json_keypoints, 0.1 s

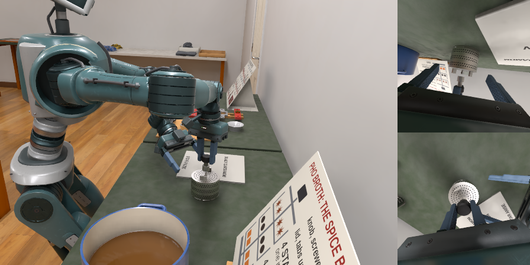R 412 -234 126, 0 0 -100, -63 77 0, 31. L 384 -170 81, 34 -79 -50, 92 40 0, 110. Base. Camera 100 -1020 531, 32 88 -36, 95 -32 4
{"right": {"points": [411.7, -233.8, 245.7, 428.1, -253.8, 125.8, 396.1, -214.6, 125.6]}, "left": {"points": [342.5, -74.5, 141.1, 443.4, -144.1, 81.1, 324.0, -195.4, 80.6]}, "base": [0.0, 0.0, 0.000]}

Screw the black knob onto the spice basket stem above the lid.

{"right": {"points": [411.7, -234.3, 246.1, 425.3, -251.1, 126.2, 398.7, -218.4, 126.0]}, "left": {"points": [345.0, -80.3, 138.6, 445.9, -149.8, 78.6, 326.5, -201.2, 78.1]}}
